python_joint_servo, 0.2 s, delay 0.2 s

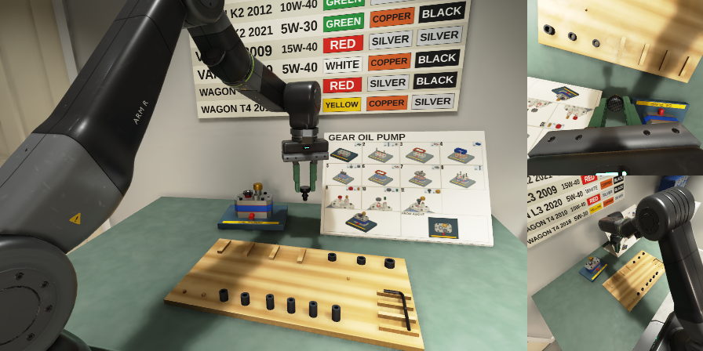R joints 14 52 58 0 70 150, 655 -219 155, -1 0 -100, -28 96 0, 28. Torso joints 529. Base. Camera -94 -308 410, 93 25 -28, 24 -97 -5
arm.servo_j([0.249, 0.913, 1.012, 0.000, 1.224, 2.612])
arm.gripper.move(0.028)
torso.move(0.529)
base.move(0.000, 0.000, 0.000)

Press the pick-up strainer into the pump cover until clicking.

arm.servo_j([0.105, 0.940, 0.905, 0.004, 1.297, 2.715])
arm.gripper.move(0.001)
